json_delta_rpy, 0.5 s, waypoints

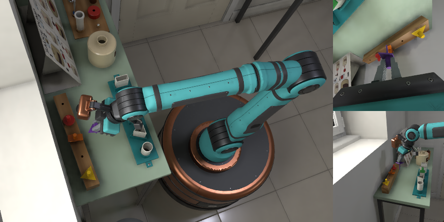R 546 -314 183, 34 -31 -89, 69 72 1, 14. Camera 823 25 1401, -37 -17 -91, -70 69 16

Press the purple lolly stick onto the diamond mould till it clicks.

{"arm": {"position": {"x": -190.7, "y": -43.8, "z": -17.2}, "rotation": {"roll": -0.3, "pitch": 0.6, "yaw": -16.1}, "grip": 0.06}}
